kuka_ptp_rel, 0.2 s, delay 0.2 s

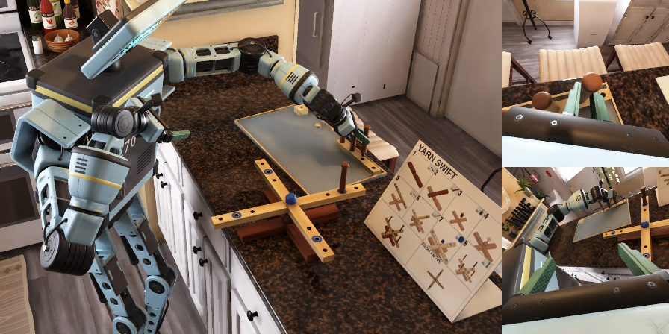R joints 74 50 -16 138 -69 71 34, 281 -115 410, 18 90 -40, 86 -35 -38, 110. L joints 99 49 -105 71 -131 50 68, 679 468 107, 66 32 -68, 42 -91 -3, 17. Torso joints 508. Base. Camera 982 -1273 1209, -31 75 -58, 92 39 1

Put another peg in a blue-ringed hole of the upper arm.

R: PTP_REL {A1 0.06, A2 -0.03, A3 -0.06, A4 0.02, A5 -0.04, A6 0.00, A7 0.06}
L: PTP_REL {A1 0.74, A2 0.32, A3 1.24, A4 7.04, A5 -1.26, A6 2.54, A7 0.86}
L: GRIP(0.0)
